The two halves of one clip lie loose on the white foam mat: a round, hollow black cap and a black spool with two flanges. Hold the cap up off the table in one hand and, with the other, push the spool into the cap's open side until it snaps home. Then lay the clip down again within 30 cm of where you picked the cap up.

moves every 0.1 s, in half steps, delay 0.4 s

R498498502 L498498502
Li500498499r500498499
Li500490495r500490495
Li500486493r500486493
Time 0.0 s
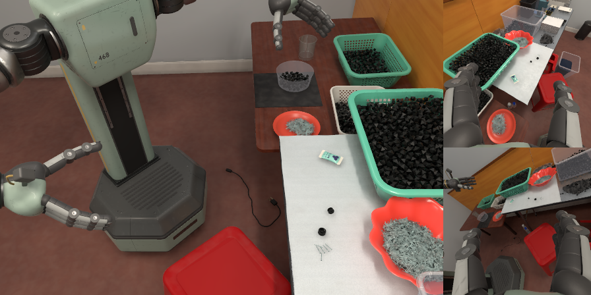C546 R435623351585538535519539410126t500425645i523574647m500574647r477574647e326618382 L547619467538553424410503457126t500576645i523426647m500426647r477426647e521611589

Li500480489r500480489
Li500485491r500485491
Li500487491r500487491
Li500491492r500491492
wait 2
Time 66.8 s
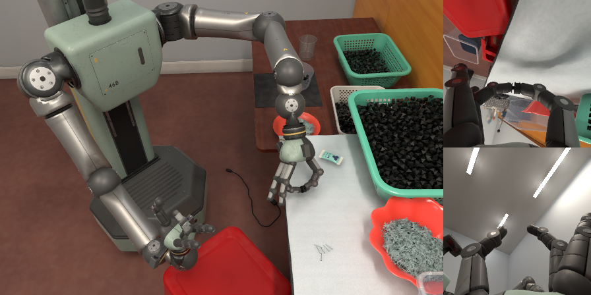C546 R461661362499400496578501437035t500473645i523603629m500525647r477603629e396709422 L543694394513581443594508533010t500513629i523412641m500485630r477422645e528635510

L498504500
Lt500497498
hold
hold
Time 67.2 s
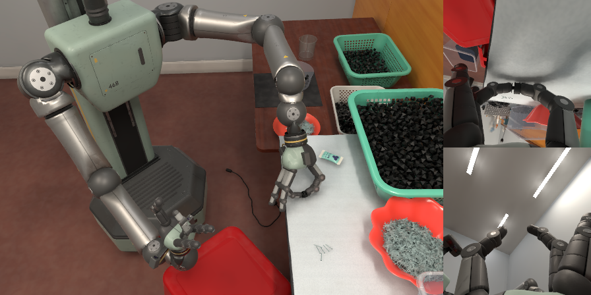C546 R461661362499400496578501437035t500473645i523603629m500525647r477603629e396709422 L544699394514582445595504531010t500513629i523412641m500485630r477422645e527636508

hold
hold
hold
hold
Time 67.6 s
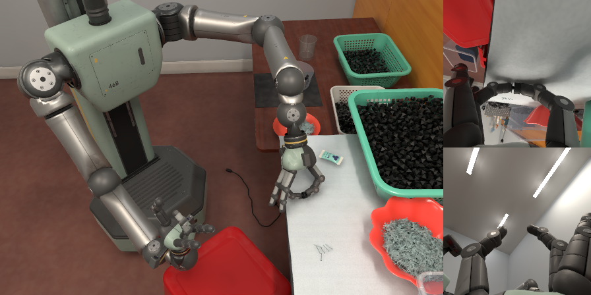C546 R461661362499400496578501437035t500473645i523603629m500525647r477603629e396709422 L544699394514582445595504531010t500513628i523412641m500485630r477422645e527636508

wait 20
L498500502t500498499m500504498
Lt500499500m500501500
Lt500501500m500499500
hold
Lt500501500
Lt500502500m500499500
Lt500504500m500497500
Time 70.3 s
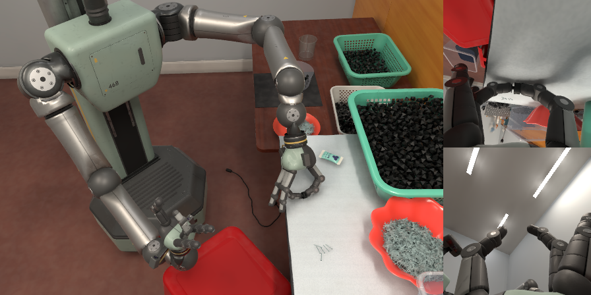C546 R461661362499400497578501437035t500473645i523603629m500525647r477603629e396709422 L544699394514582445595505531011t500513629i523412641m500484630r477422645e527636508

Lt500510500i500495497m500493499r500492496
Li500492495m500494500r500485492
Lt500509501i500490492m500496500r500481488
Lt500506501i500492494m500499501r500487491
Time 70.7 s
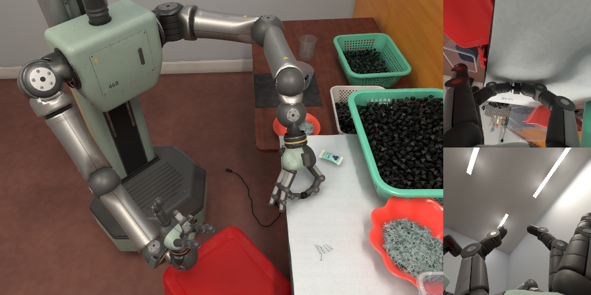C546 R461661362499400497578501437035t500473645i523603629m500525647r477603629e396709422 L544699394514582445595504531014t500514629i523412641m500483631r477422645e527636508

Lt500505501i500492493r500489492
Li500494495r500493494
Lr500495496
hold
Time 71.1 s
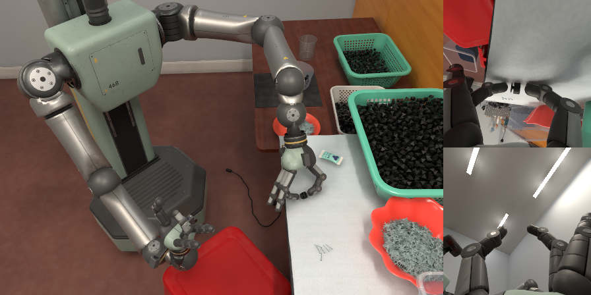C546 R461661362499400497578501437035t500473645i523603629m500525647r477603629e396709422 L544699394514582445595504531028t500523628i523405635m500477630r477407637e527636508

L498496500r500496497
L498490500t500502501m500499500
L498476500r500498498
L498464502m500498500
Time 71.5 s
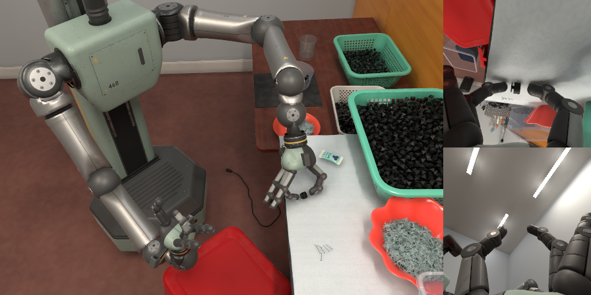C546 R461661362499400497578501437035t500473645i523603629m500525647r477603629e396709422 L544699394514582445595504531031t500526629i523398629m500477631r477400632e527636508

L493450507t500502500m500496500
L487440517498500500500
L480424532493500497500
L470416545489500496500
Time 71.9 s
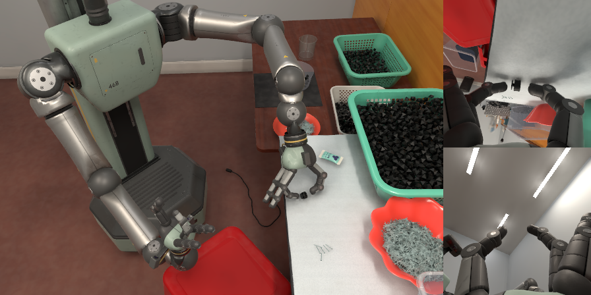C546 R461661362499400497578501437035t500473645i523603629m500525647r477603629e396709422 L544696394514582445595504531033t500527629i523397629m500476631r477397629e527634508

L468424547487500496500
L471436542487500496500e511482559
L478452533489500498500
L484466521492500500500
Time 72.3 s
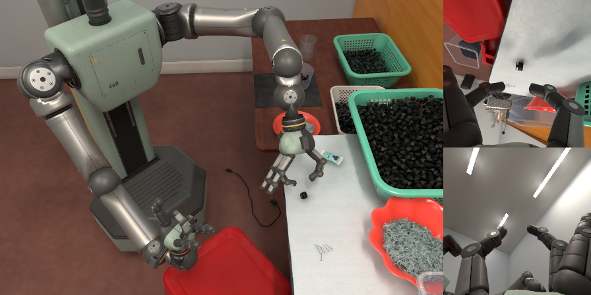C546 R461661362499400497578501437035t500473645i523603629m500525647r477603629e396709422 L541682399515580442595504531038t500529629i523397629m500473631r477398629e530629517

L492482510
hold
hold
hold
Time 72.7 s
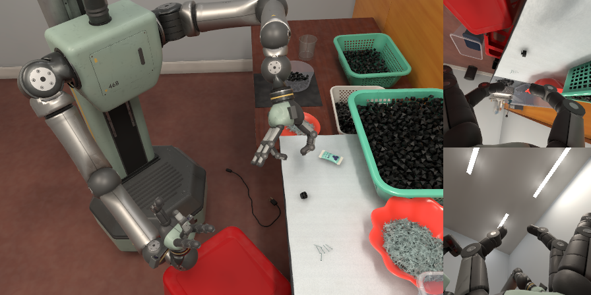C546 R461661362499400497578501437035t500473645i523603629m500525647r477603629e396709422 L536670406517574435595505531038t500529629i523397629m500473631r477398629e532626526

L496498503
hold
hold
hold
hold
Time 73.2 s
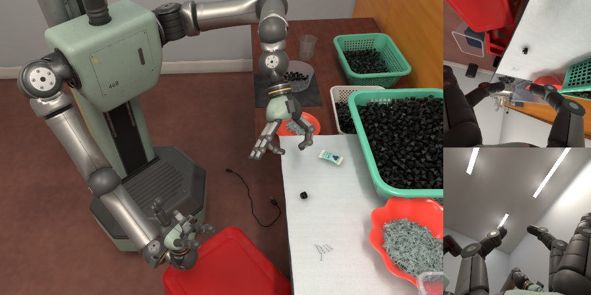C546 R461661362499400497578501437035t500473645i523603629m500525647r477603629e396709422 L535668407517573434595506531038t500529629i523397629m500473631r477398629e532626528

hold
hold
hold
hold
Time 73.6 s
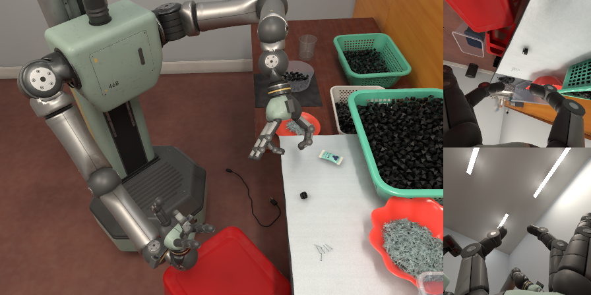C546 R461661362499400497578501437035t500473645i523603629m500525647r477603629e396709422 L535668408517573434595506531038t500529629i523397629m500473631r477398629e532626528

hold
hold
hold
hold
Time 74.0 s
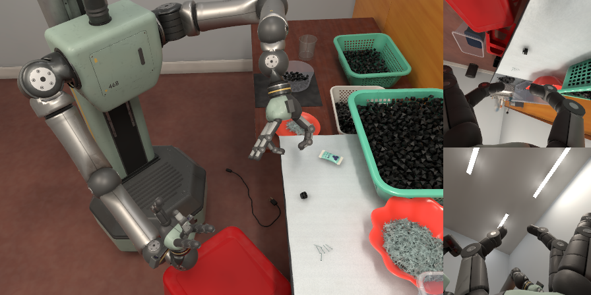C546 R461661362499400497578501437035t500473645i523603629m500525647r477603629e396709422 L535668408517573434595506531038t500529629i523397629m500473631r477398629e532626528

done
